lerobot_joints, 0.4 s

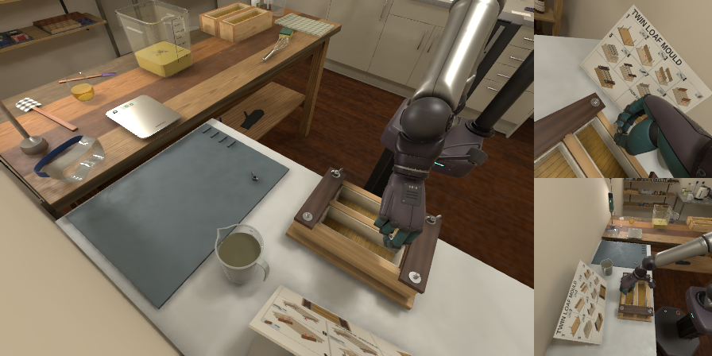R joints 28 21 30 102 12 26 -37, 569 33 157, -1 0 -100, 91 41 -1, 7, tips 15 35 124, 24 57 126, 6 57 125, -10 43 56, -22 42 51. Torso joints 662. Base. Camera 946 -46 625, -55 -35 -76, -59 81 5
{"j1.pos": 28.1, "j2.pos": 21.2, "j3.pos": 29.8, "j4.pos": 102.5, "j5.pos": 12.4, "j6.pos": 26.2, "j7.pos": -36.8, "grip.pos": 8, "thumb_x.pos": 14.9, "thumb_y.pos": 34.9, "thumb_z.pos": 124.4, "index_x.pos": 23.7, "index_y.pos": 57.4, "index_z.pos": 125.7, "middle_x.pos": 5.8, "middle_y.pos": 57.0, "middle_z.pos": 125.0, "ring_x.pos": -10.0, "ring_y.pos": 43.2, "ring_z.pos": 55.6, "little_x.pos": -22.0, "little_y.pos": 41.9, "little_z.pos": 50.8, "t1.pos": 661.9, "forward.pos": 0.0, "left.pos": 0.0, "turn_left.pos": 0.0}

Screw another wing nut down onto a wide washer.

{"j1.pos": 16.9, "j2.pos": 27.4, "j3.pos": 28.9, "j4.pos": 97.5, "j5.pos": 7.4, "j6.pos": 24.6, "j7.pos": -32.5, "grip.pos": 0, "thumb_x.pos": 13.9, "thumb_y.pos": 44.9, "thumb_z.pos": 121.4, "index_x.pos": 22.7, "index_y.pos": 50.4, "index_z.pos": 122.7, "middle_x.pos": 5.8, "middle_y.pos": 54.0, "middle_z.pos": 124.0, "ring_x.pos": -10.1, "ring_y.pos": 43.5, "ring_z.pos": 55.4, "little_x.pos": -21.4, "little_y.pos": 41.5, "little_z.pos": 50.8, "t1.pos": 661.9, "forward.pos": 0.1, "left.pos": 0.1, "turn_left.pos": 0.0}
